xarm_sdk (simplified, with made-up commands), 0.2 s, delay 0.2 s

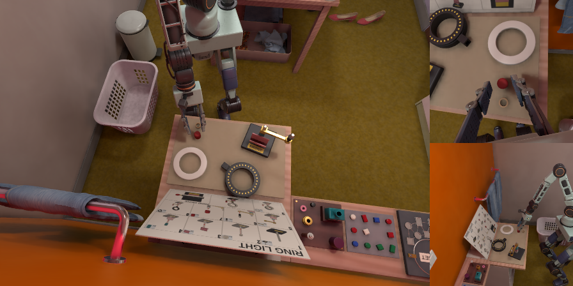R 458 -113 860, 44 0 -90, 1 -100 0, 46. Base. Camera 831 -93 1648, -35 5 -94, 20 98 -2
arm.set_servo_cartesian([457.7, -113.1, 860.2, 179.9, -26.1, 0.6])
arm.set_gripper_position(280)
base.move(0.0, 0.0, 0.0)

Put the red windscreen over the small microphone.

arm.set_servo_cartesian([459.2, -112.5, 850.8, 179.7, -26.0, 0.3])
base.move(-0.1, 0.0, 0.0)
